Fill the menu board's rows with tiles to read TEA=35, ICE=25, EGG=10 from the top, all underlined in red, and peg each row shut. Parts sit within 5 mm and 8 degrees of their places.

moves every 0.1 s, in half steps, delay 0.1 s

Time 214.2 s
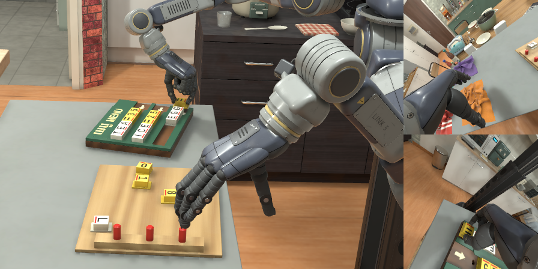C525 R497670671502600499598498482011t515529624i515566625m506545562r489543556l478542551e533597706 L516620446500600500599500514096t515512623i521394624m504394625r487393622l472396602e593619474

hold
R499502498502502499500
R496508498
R499510498
R502508499
R503506498
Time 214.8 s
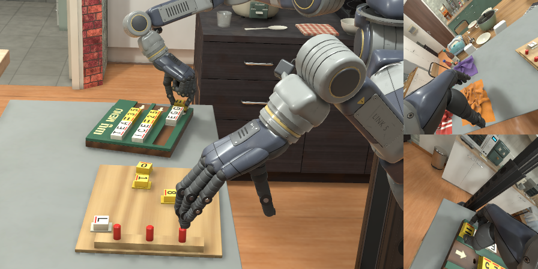C525 R497671671502600500598498481011t515529624i515566625m506545562r489543556l478542551e532598705 L516620446500600500599500514096t515512623i521394624m504394625r487393622l472396602e593619474

R504504495
R502502489
R498500482
R496500476
R495500474
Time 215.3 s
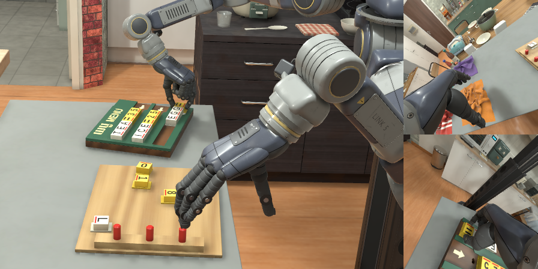C525 R496672668502600500598498481012t515529624i515566625m506545562r489543556l478542551e531599704 L516620446500600500599500514096t515512623i521394624m504394625r487393622l472396602e593619474

R496498479e485498488
R496498483t501510498i501490498e489496490
R498498489t500503499i500496499e490496492
R501500494t500499500i500501500e495500496
Rt500498500i500502500
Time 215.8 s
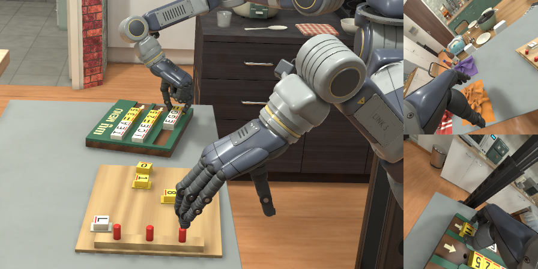C525 R495672663502600500598498481012t515528624i515567625m506545562r489543556l478542551e528599702 L516620446500600500599500514096t515512623i521394624m504394625r487393622l472396602e593619474

R502498499t500497500i500503500
Rt500497500i500503500
Rt500496500m500500501r500500501l500500501
R501498502i500501500m500499505r500500503l501498502
R501486502
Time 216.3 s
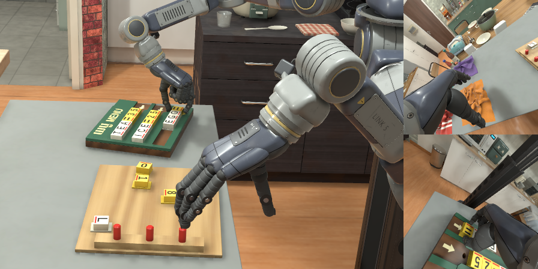C525 R495672662502600500598498481018t515524624i515571625m506545562r489543556l478542551e528599702 L517620446500600500599500514096t515512623i521394624m504394625r487393622l472396602e593619474

R502472499500502500500m500499505r500500503l501499503
R501462490500510500500m500500505r500498505l500499504
R497460478500522500500m500500506r500498505
R495472463500538500500i500501500m500500502r500499504l500500503e501496502
R494484447500550500500m500500502r500499503l501500502e504504502
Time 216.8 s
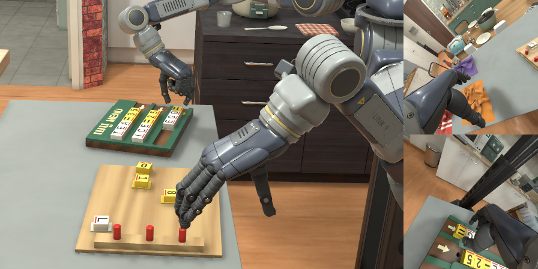C525 R494665660502600500596498472020t515522624i515571625m506544571r490541563l478540556e528597703 L517620446500600500599500514096t515512623i521394624m504394625r487393622l472396602e593619474

R492490436498558501500m500500502r500500502e508510504
R490494430498564501500e512514507
R489494428500566500500l500500501e511516505
R490494430500566500500e515514509
R490496430498566501500e517510511
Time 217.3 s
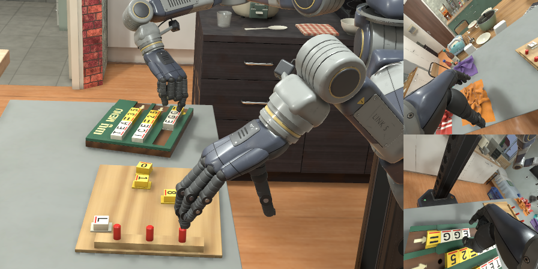C525 R492662642502600499567498425020t515522624i515572625m506543574r490540566l479540559e530599704 L517620446500600500599500514096t515512623i521394624m504394625r487393622l472396602e593619474

R490496430498566501500e513506508
R488498431498566501500e509502506
R487498429499566503500e502492503
R489500428501568502500e488476496
R490500430501566502500
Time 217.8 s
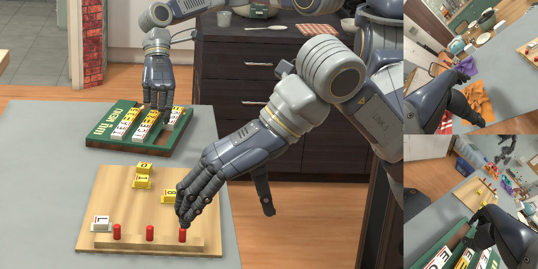C525 R488661622501600498509498400020t515522624i515572625m506543574r490541566l478540559e532600705 L517620446500600500599500514096t515512623i521394624m504394625r487393622l472396602e593619474

R491500439499558503500
R493500445499550503500
R495502448498548501500e461470466 Le498500501
R495500448498548501500e468520466
R495500448498550501500e470554462
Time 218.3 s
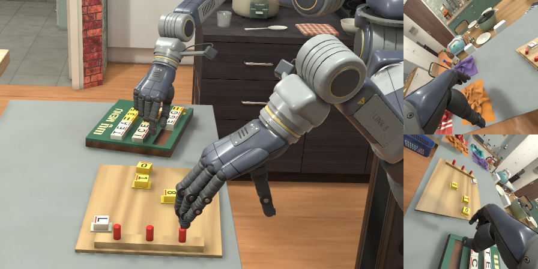C525 R485661605500600499457499410020t515522624i515572625m506543574r490541566l478540559e524589699 L517620446500600500599500514096t515512623i521394624m504394625r487393622l472396602e593619474

R490502444500554500500e463558450
R487502437500562500500e452554424 Le505496497
R486502431499568503500e447550405
R487502429499568503500e450542387
R490508430501566502500e456536375
